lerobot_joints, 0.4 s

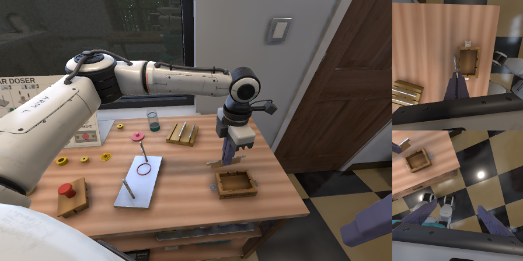R joints -17 135 40 130 -47 74 -123, 305 -214 233, 0 0 -100, 0 -100 0, 128. L joints 96 23 -96 91 95 -87 17, 474 74 98, 0 0 -100, -77 -64 0, 3. Torso joints 321. Base. Head 24 41. Camera 147 35 498, 69 31 -66, 41 -91 0
{"right_j1.pos": -17.0, "right_j2.pos": 135.0, "right_j3.pos": 40.3, "right_j4.pos": 130.0, "right_j5.pos": -47.1, "right_j6.pos": 74.2, "right_j7.pos": -123.3, "right_grip.pos": 100, "left_j1.pos": 95.8, "left_j2.pos": 22.7, "left_j3.pos": -95.7, "left_j4.pos": 90.9, "left_j5.pos": 95.2, "left_j6.pos": -86.8, "left_j7.pos": 17.4, "left_grip.pos": 2, "t1.pos": 320.9, "forward.pos": 0.0, "left.pos": 0.0, "turn_left.pos": 0.0, "pan.pos": 24.4, "tilt.pos": 41.0}

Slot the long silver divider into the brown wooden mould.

{"right_j1.pos": -17.1, "right_j2.pos": 135.0, "right_j3.pos": 40.3, "right_j4.pos": 130.0, "right_j5.pos": -47.1, "right_j6.pos": 74.2, "right_j7.pos": -123.3, "right_grip.pos": 100, "left_j1.pos": 94.6, "left_j2.pos": 16.8, "left_j3.pos": -95.0, "left_j4.pos": 90.6, "left_j5.pos": 94.7, "left_j6.pos": -86.4, "left_j7.pos": 13.1, "left_grip.pos": 0, "t1.pos": 321.0, "forward.pos": -0.3, "left.pos": 0.0, "turn_left.pos": 0.0, "pan.pos": 24.4, "tilt.pos": 41.0}
